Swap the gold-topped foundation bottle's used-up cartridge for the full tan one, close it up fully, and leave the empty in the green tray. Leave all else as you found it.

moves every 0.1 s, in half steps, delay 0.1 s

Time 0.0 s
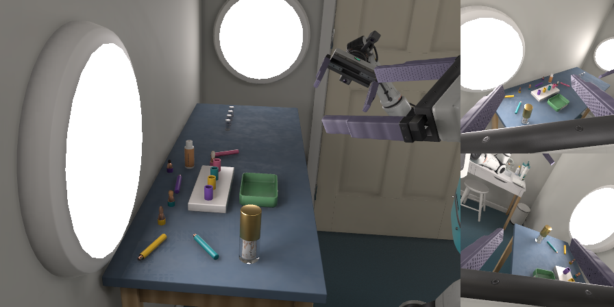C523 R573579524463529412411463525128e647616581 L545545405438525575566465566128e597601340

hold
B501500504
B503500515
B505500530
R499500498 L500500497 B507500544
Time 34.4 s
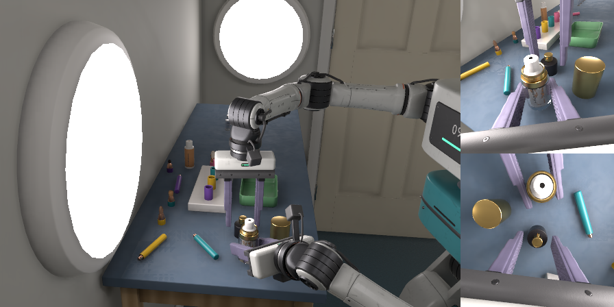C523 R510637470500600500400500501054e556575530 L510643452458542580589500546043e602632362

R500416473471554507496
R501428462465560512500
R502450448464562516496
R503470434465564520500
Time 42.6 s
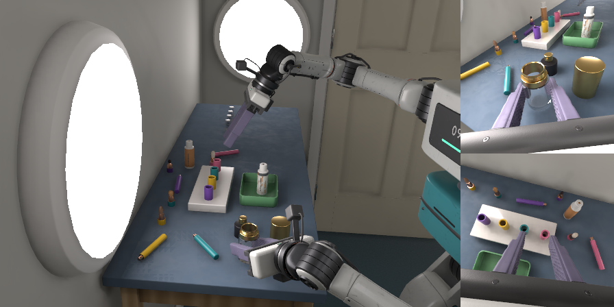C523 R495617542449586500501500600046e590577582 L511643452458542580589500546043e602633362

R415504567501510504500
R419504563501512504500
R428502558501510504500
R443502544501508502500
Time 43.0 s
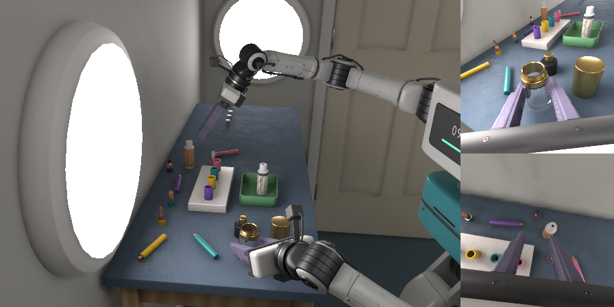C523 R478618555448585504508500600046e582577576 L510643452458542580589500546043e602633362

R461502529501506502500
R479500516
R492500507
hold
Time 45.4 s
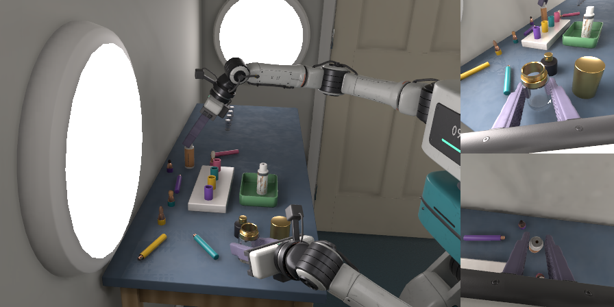C523 R470628562446584506512500599029e579580574 L510643452458542580589500546043e602633362

hold
R500500500500500500496
R502500499500500500496
hold
R501500502500500500496
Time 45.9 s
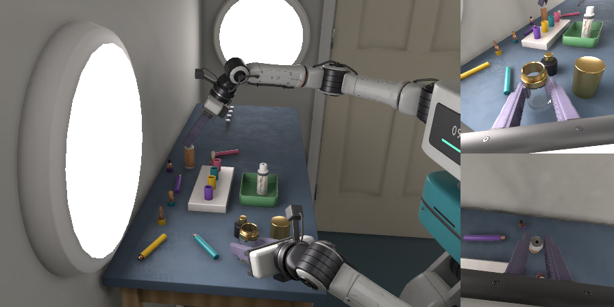C523 R470628561446584506512500599025e579580574 L510643452458542580589500546043e602633362

hold
R500500500500500500496
hold
R500500500500500500496
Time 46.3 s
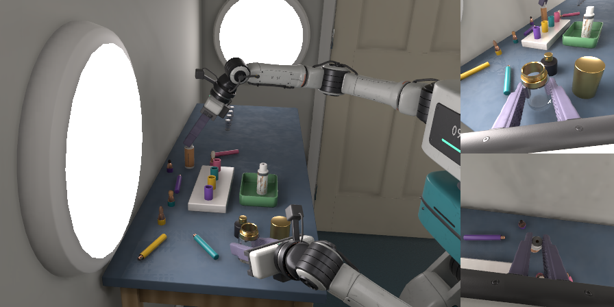C523 R470628562447584506512500599019e579580574 L510643452458542580589500546043e602633362

hold
R500500500500500500496
R500500500500500500505
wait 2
R500488500
R500472500
R500448500
R500430497
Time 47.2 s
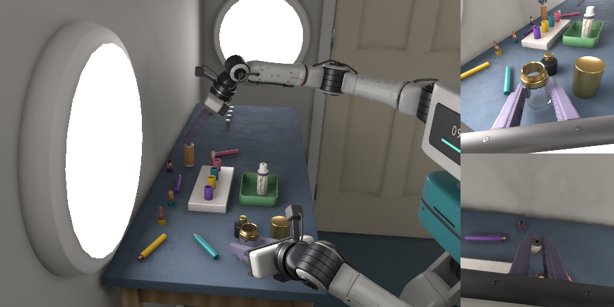C523 R470624562447584506512500599019e579578574 L510643452458542580589500546043e602633362

R502416493500498500500
R507412483
R514430461500494500500e496466493
R520454438500488500500
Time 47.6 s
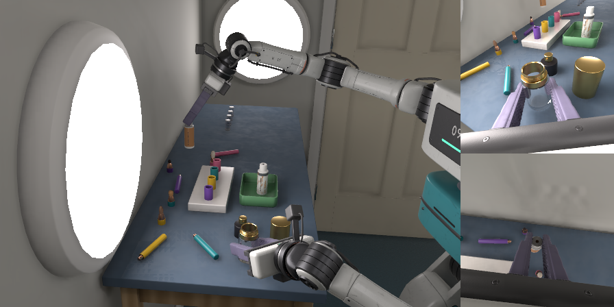C523 R471606559446584506511500599019e577572572 L510643452458542580589500546043e602632362

R527478418502482499500
R533492404500480500500
R535500397500480500500
R537502396499480498500
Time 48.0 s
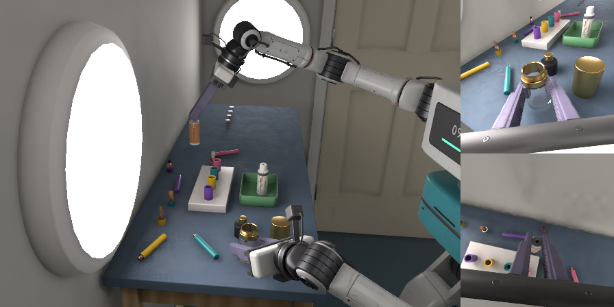C523 R478602540446584499498499600019e578571572 L510643452458542580589500546043e602632362

R535502395499480498500
R535500397499478498500
R535500397499478498500
R535500397500480500500
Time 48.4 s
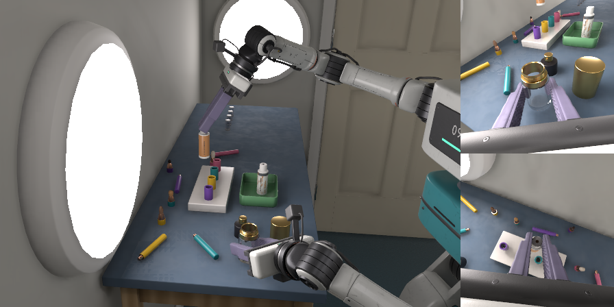C523 R486602518447584491482500598019e575571569 L510643452458542580589500546043e602632362

R535500397500480500500e482488476
R535500397499480498500
R535498397499478498500
R538500398500478500500
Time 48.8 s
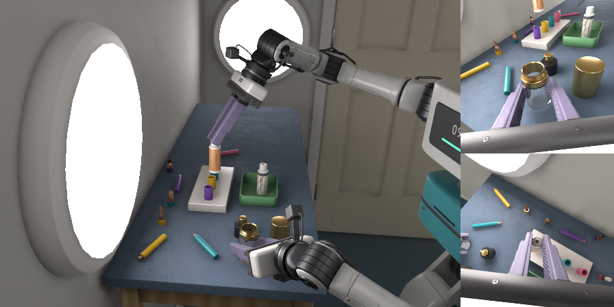C523 R494602496449585483468500595019e570569563 L510643452458542580589500546043e602632362

R538500398498480501500
R535500397498480501500
R535500397500480500500
R536500399500480500500
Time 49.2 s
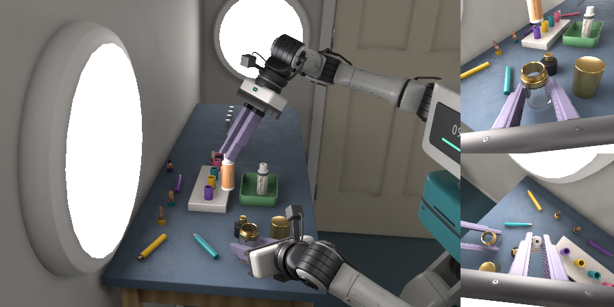C523 R502602473452584475453500588019e564568553 L510643452458542580589500546043e602632362

R536498402500480500500
R533500407499482498500
R526504427499484498500
R519512446498488501500
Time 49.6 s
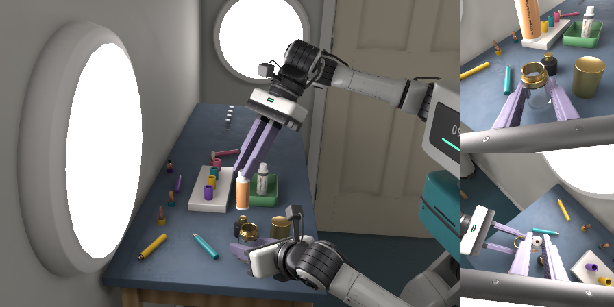C523 R509603452457585469441500581019e560567541 L510643452458542580589500546043e602632362

R512518471498494501500
R505522488
R502514499
hold
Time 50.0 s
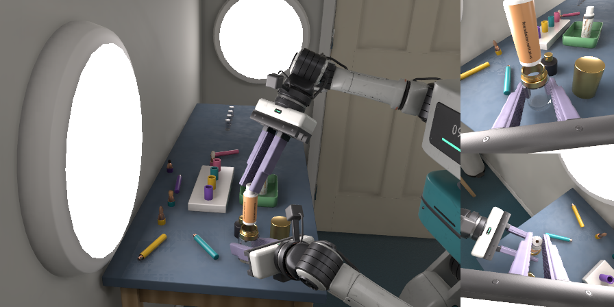C523 R512606447458584467438500579019e559569539 L510643452458542580589500546043e602632362

hold
R500500500
R498502501
R498508501e502496506
R500514503
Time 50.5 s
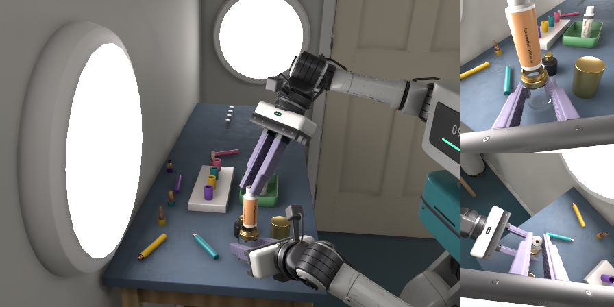C523 R511607447458584467438500579019e559569540 L510643452458542580589500546043e602632362

R501524502
R500536500
R500544500
R500552500
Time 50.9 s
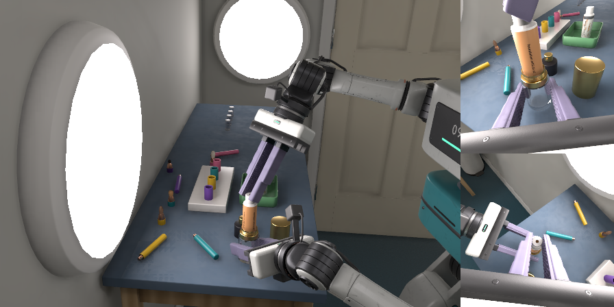C523 R511613447458584467438500579019e559572541 L510643452458542580589500546043e602632362

R500554500
R500550500
R500536500
R500522500
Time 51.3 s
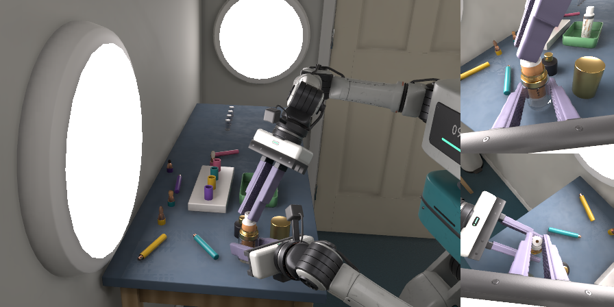C523 R511624447458584467438500579019e559577542 L510643452458542580589500546043e602632362

R501510502
hold
hold
hold
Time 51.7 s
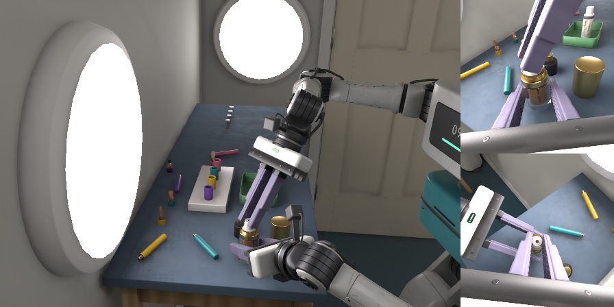C523 R511626447457584467438500579019e559578542 L510643452458542580589500546043e602632362

R500502500502500499521
hold
hold
hold
hold
